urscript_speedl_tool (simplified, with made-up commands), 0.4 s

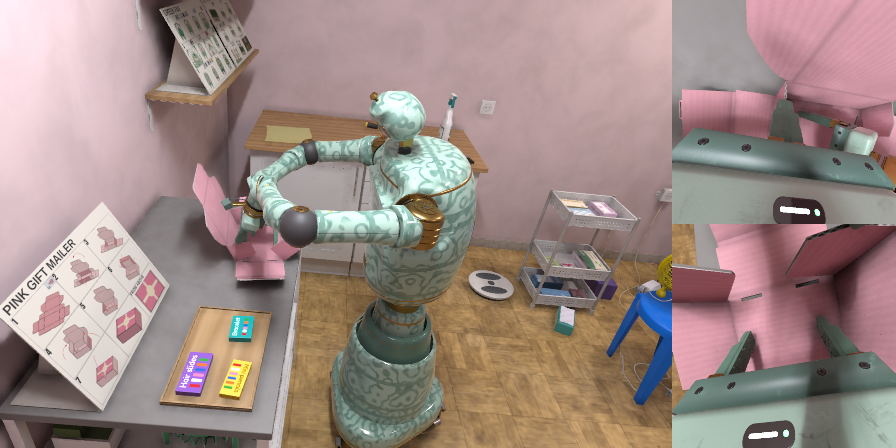R -167 859 1247, 8 88 -47, -99 0 -17, 86. L -223 784 1169, -37 92 12, -11 -17 98, 0. Base. Camera 877, 5 51 86, 100 -10 0

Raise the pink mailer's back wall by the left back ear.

right: speedl(in_tool([0.000, 0.000, 0.000, 0.00, 0.00, 0.00]), a=5)
right: rq_move(55)
left: speedl(in_tool([-0.062, 0.001, -0.002, -0.01, 0.08, 0.03]), a=5)
left: rq_move(255)
set_base([0.000, 0.000, 0.000])
